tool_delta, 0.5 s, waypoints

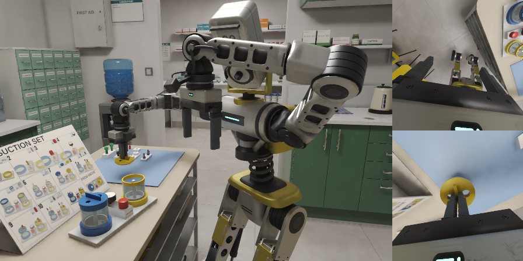R -321 413 1162, 0 100 1, 58 0 81, 5. L 8 188 651, 0 100 0, -53 0 84, 110. Base. Camera 520, 0 25 97, 100 1 0

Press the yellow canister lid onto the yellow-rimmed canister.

R348401452501499487495 L500500500 B500500500
